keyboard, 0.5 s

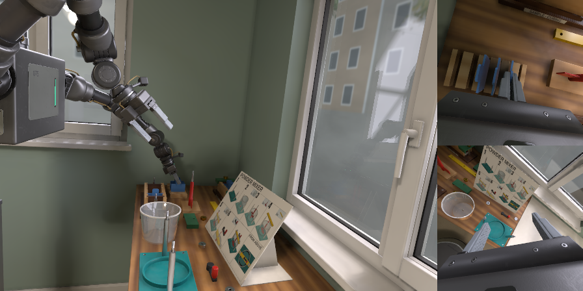R -173 117 854, 66 70 26, 72 -50 -48, 90. L -184 497 1596, 48 87 13, 26 0 -97, 4. Base. Camera 580, 2 16 99, 100 -10 0

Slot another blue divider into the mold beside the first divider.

L> r25 s1 x4
